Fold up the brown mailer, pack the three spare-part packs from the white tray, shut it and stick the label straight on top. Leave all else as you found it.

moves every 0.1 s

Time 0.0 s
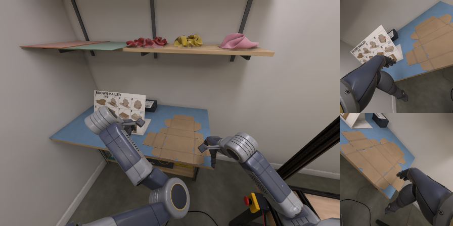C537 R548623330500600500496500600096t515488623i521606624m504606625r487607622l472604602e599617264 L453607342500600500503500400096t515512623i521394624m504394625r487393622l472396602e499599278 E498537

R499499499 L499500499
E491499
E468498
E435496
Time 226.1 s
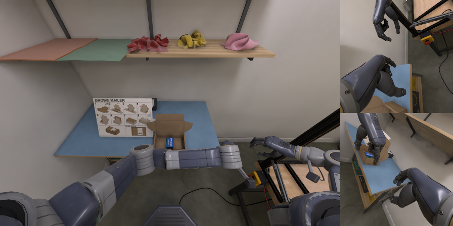C545 R612637318475593528438462569036t514521624i523572625m507572625r490540566l479539559e606608223 L568641310488597520414500449051t515498625i515408626m506457574r490460566l479461560e474605294 E500545

R499520499e500520501 L499520499e501520500
R499520498e500521501 L499520499e501520500
R499520498e500521501 L499521499e501521500
R499520499e501520501 L499520499e501521500
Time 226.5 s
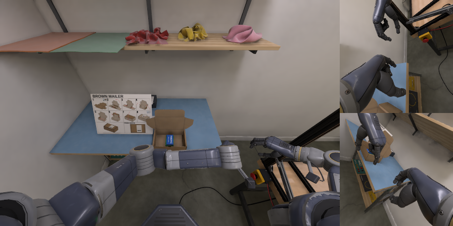C545 R612637318475593528438462569036t514521624i523572625m507572625r490540566l479539559e606608223 L568641310488597520414500449051t515498625i515408626m506457574r490460566l479461560e474606294 E500545

R499520499e501520501 L499519499e501520500
R499520499e501520501 L499519499e501520500
R499519499e501520501 L499519499e501520500
R499519499e501520501 L499520499e501520500
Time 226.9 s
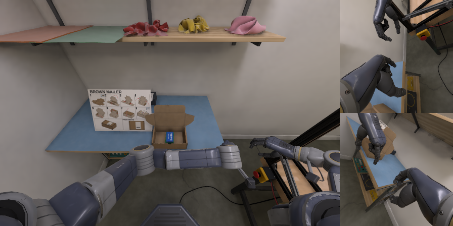C545 R612637318475593528438462569036t514521624i523572625m507572625r490540566l479539559e606608223 L568641310488597520414500449051t515498625i515408626m506457574r490460566l479461560e474606294 E500545

R499519499e500520501 L499520499e501520500
R499518499e501520501 L498519499e501519500
R499518499e501520501 L498518499e501519501
R499517499e501519501 L499517499e501519501
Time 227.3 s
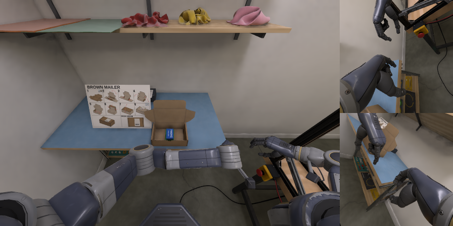C545 R612637318475593528438462569036t514521624i523572625m507572625r490540566l479539559e606608223 L568641310488597520414500449051t515498625i515408626m506457574r490460566l479461560e474605294 E500545

R499514499e502518500 L499514499e502517501
R499508499e502511500 L499508499e502511501
hold
hold
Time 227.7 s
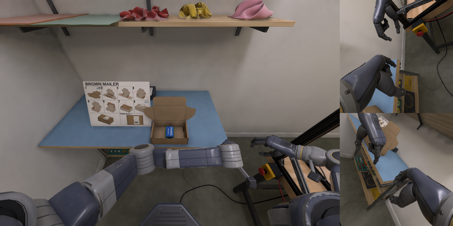C545 R612635318475593528438462569036t514521624i523572625m507572625r490540566l479539559e606609222 L568639310488597520414500449051t515498625i515408626m506457574r490460566l479461560e474606294 E500545

hold
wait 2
Rt501498501i500503501m499497499
Rt500489502i498513502m499485490
Rt500477501i496525501m499476474
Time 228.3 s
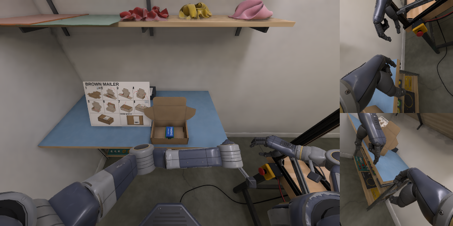C545 R612636318475593528438462569039t515518625i523577626m506567622r490540566l479539559e606609222 L568640310488597520414500449051t515498625i515408626m506457574r490460566l479461560e474606294 E500545

Rt500472499i495528498m500476460
Rt501478497i494520496m502487463
Rm501497478
Rt500495499i497503499m500499490
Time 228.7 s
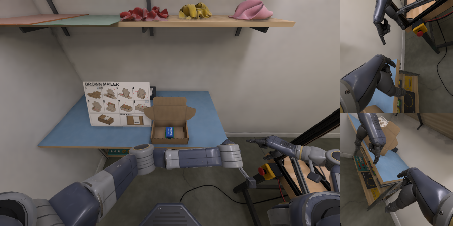C545 R612636318475593528438462569069t515490623i516605624m506544578r490540566l479539559e606609222 L568640310488597520414500449051t515498625i515408626m506457574r490460566l479461560e474606294 E500545

Rm500500496
hold
hold
R482494513495503502500t500508501i500497501 L483492507500503500500
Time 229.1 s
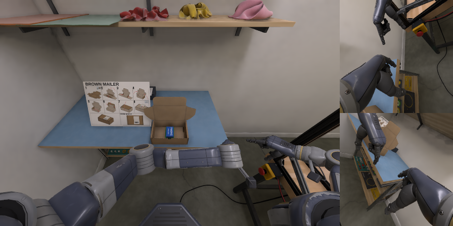C545 R612636319474593527439462570072t515488623i515606624m506544574r490540566l479539559e606609223 L567639310488597520414500450051t515498625i515408626m506457574r490460566l479461560e474606294 E500545

R464488526490507504500t500509502i500489502 L467485516500505500500
R456486531487508504500t500508501 L459483520500506500500
R457486531487508505500t500506500e514489522 L459484519501506500500
R458487530488508505500i500496500e515487526 L461484518501506501500
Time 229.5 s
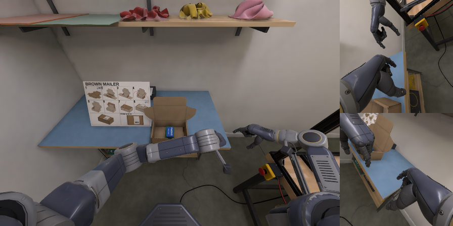C545 R594630332470594512450473582055t515499624i515595626m506544574r490540566l479539559e611606230 L550632319491597522410501457051t515498625i515408626m506457574r490460566l479461560e460609297 E500545

R460487529489508505500t500504500e513486530 L462484518500506501500
R460487530489508505500t500509501i500490501m500500499r500500499l500501499 L462485520500507501500
R459487530488509505500t500502500i500499500m500499500r500500501l500501500 L460488521500507501500
R458488530488509506500t500509500i500493500m500500499r500500499l500500499 L459492521501508500500e466499499
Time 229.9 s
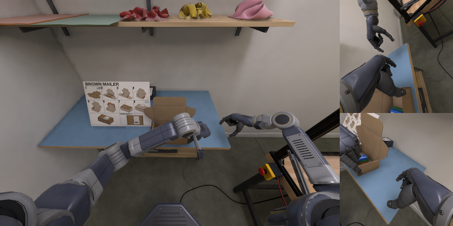C545 R576625345463593499462486592046t515505625i515589626m506543574r490540566l479539559e616599245 L534626329492597523406500467051t515498625i515408626m506457574r490460566l479461560e445610298 E500545

R459489530489510507500t500497499i500504499m500500501r500500501l500500501 L460495521501510500500
R462491527491511508500e498489536 L460498522501511501500
R467494524492513510500 L460501522501511501500
R472497521494514511500 L461503522501511500500
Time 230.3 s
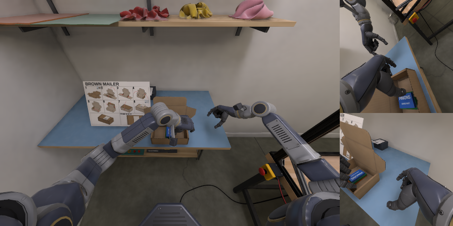C545 R560621357450586493480496598050t515503624i515591625m506544574r490540566l478539560e616594261 L517626339496597526401500483051t515498625i515408626m506457574r490460566l479461560e431610295 E500545

R474498519496514511500 L461504523501512500500
R475499517496514511500 L460504524501512501500
R477500515496513511500 L462504522501511501500
R486500509498509507500 L477502513501507500500
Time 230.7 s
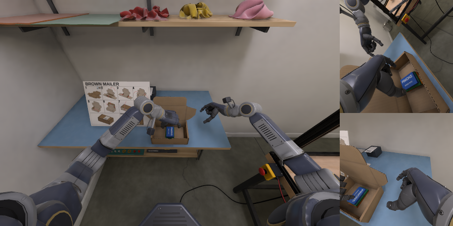C545 R550621365436577499499500600050t515502624i515592625m506544574r490540566l478539560e612597267 L501628349500596528400500500051t515498625i515408626m506457574r490460566l479461560e422609292 E500545

Re500498502 L492500503
hold
hold
hold
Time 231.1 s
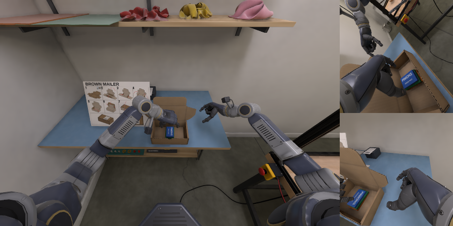C545 R549621365435576501501500600050t515502624i515592625m506544574r490540566l478539560e612597267 L501628349501596528400500501051t515498625i515408626m506457574r490460566l479461560e421609292 E500545

hold
L499500500
R499499499 L499500500
hold
hold
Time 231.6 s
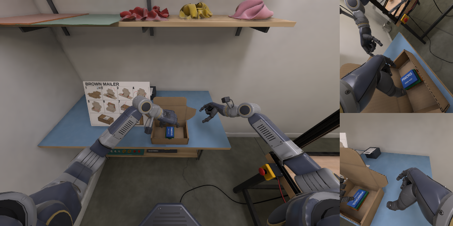C545 R549621365435576501501500600050t515502624i515592625m506544574r490540566l478539560e612597267 L501628349500596528400500501051t515498625i515408626m506457574r490460566l479461560e422609292 E500545

L499516500
L499532502
L499538503
L499537503500500500500
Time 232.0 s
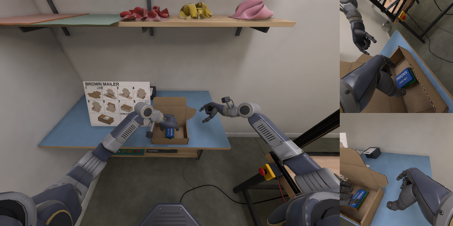C545 R549621365435576501501500600050t515502624i515592625m506544574r490540566l478539560e612597267 L501639350500596528400500501051t515498625i515408626m506457574r490460566l479461560e423614288 E500545

L499533502e502507493
L499528501499501500500
L499523501498500500500
R497499499 L500517501497500500500
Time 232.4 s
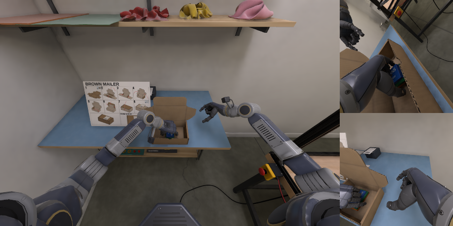C545 R549621365435576501501500600050t515502624i515592625m506544574r490540566l478539560e612597267 L500653351500597526400500501051t515498625i515408626m506457574r490460566l479461560e424616286 E500545

R485499497 L499509501
R472500495
R471501491
R477501485 Lm499500502
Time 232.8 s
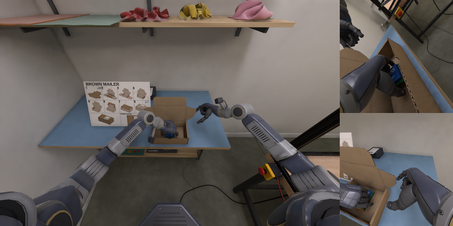C545 R540621363435576501501500600050t515502624i515592625m506544574r490540566l478539560e611598269 L501653352502597525400502502051t515498625i515408626m506457573r490460566l479461560e424616286 E500545

R485500476e503504489 L498508499
R489499471e505504483
R484499472e502506487 Lm500499503
R476500477500500500500e497506496
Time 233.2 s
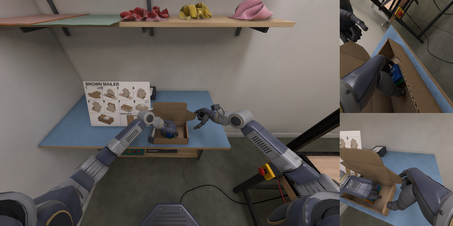C545 R534621352435576501502500600053t515502624i514596624m506544575r490540566l478539560e612600263 L501653353502597525400502501051t515498625i515408626m506457573r490460566l479461560e424617286 E500545

R469500485i501494501 L498508499499500502500
R468499492i502493501
R490500498i503493501
R516500502i503493501
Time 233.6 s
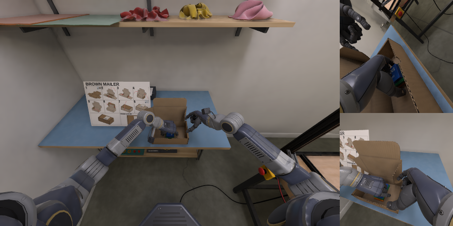C545 R525621349436576501502500600050t515502624i515591625m506544575r490540566l478539560e610603265 L501653353502597525400502502051t515498625i515408626m506456574r490460566l479461560e425617286 E500545

R529500509i502497501
R527500514e508490498 Lm500500503
R516500511i500502500e505492502
Ri499503500
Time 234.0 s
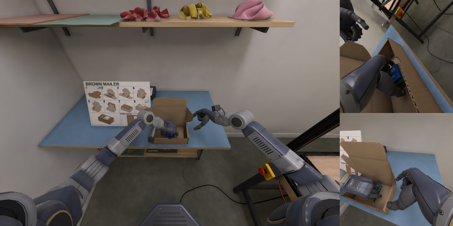C545 R536621353435576501502500600049t515502624i516588626m506544575r490540566l478539560e613599263 L501653353502597525400502502051t515498625i515408626m506457574r490460566l479461560e424617286 E500545

hold
hold
R503500498502494495500 L498486496
R506500496504488491500i500501499 L498464493m500499503
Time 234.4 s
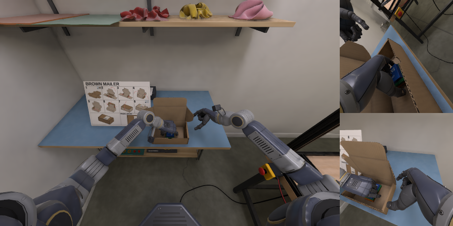C545 R536621352438578500498499600050t515502624i515591626m506544575r490540566l478539560e613598263 L500651352501597524400501502051t515498625i515408626m506457576r490460566l479461560e424616287 E500545

R507500495505486489500 L499448494500499501500m500500499
R506500493505486489500 L494449492499498500500m500500498e492482514
R506499493505486489500 L479462493496493499500
R506500494505486489500 L463477495494487499500
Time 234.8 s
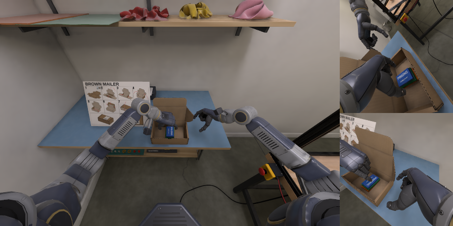C545 R540622350452588494476494597051t515502624i515592625m506544575r490540566l478539560e615594264 L496631349500597522400501496051t515498625i515408626m506456575r490460566l479461560e420611290 E500545

R506500495505486489500 L455488497493485498500
R506501494505486489500 L453493498492484498500
R506501494505486489500 L453495498492483498500
R506501494505486489500e503488505 L454496498492483498500e484502484
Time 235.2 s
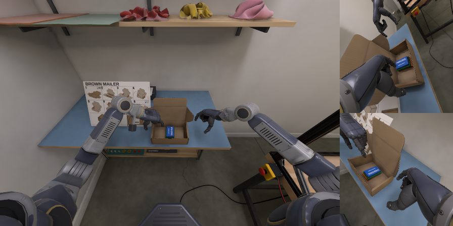C545 R544623347469595492455492589051t515502624i515592625m506544575r490540566l478539560e617590266 L476627348499599511404502472051t515498625i515408626m506456575r490460566l479461560e413613282 E500545

R505500494505487490500e503488505 L456496499492484498500e485500487
R504501494505486490500e502491504 L461496500492484497500e488500490
R503501494506486490500 L470496502492484495500
R502501494506486491500 L477496505493485494500
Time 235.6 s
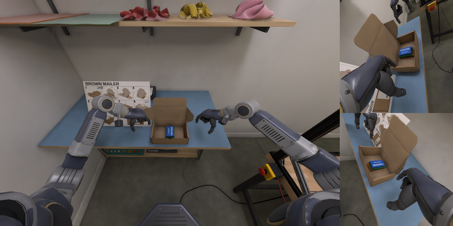C545 R547623346486599496436494577051t515502624i515592625m506544575r490540566l478539560e618585267 L460625348504600499414503449051t515498625i515408626m506456575r490460566l479461560e408613277 E500545

R500501495506485491500 L482496507493485494500
R497501495506485491500 L486497507493485493500
R495501496507485492500 L487497507494485492500
R492501496507485493500 L488497507494485492500
